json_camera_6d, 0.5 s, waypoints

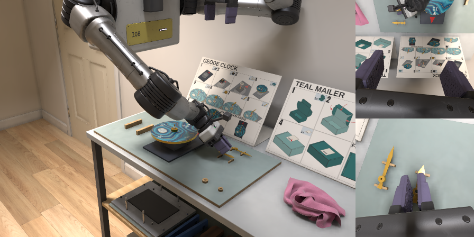R 173 108 1235, 66 75 7, -35 39 -85, 12. L 140 -336 1133, -3 93 37, -56 -33 76, 94. Base. Camera 670, 1 -91 -42
{"right": {"position": [0.173, 0.108, 1.235], "rotation": [0.663, -0.537, -0.523, -0.351, 0.393, -0.850], "gripper": 0.012}, "left": {"position": [0.140, -0.336, 1.133], "rotation": [-0.826, 0.187, -0.532, -0.563, -0.327, 0.759], "gripper": 0.094}, "base": [0.000, 0.000, 0.000]}

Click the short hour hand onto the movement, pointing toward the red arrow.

{"right": {"position": [0.154, 0.054, 1.221], "rotation": [0.714, -0.637, -0.290, 0.007, 0.420, -0.907], "gripper": 0.008}, "left": {"position": [0.140, -0.336, 1.133], "rotation": [-0.826, 0.187, -0.532, -0.563, -0.326, 0.759], "gripper": 0.094}, "base": [0.000, 0.000, 0.000]}
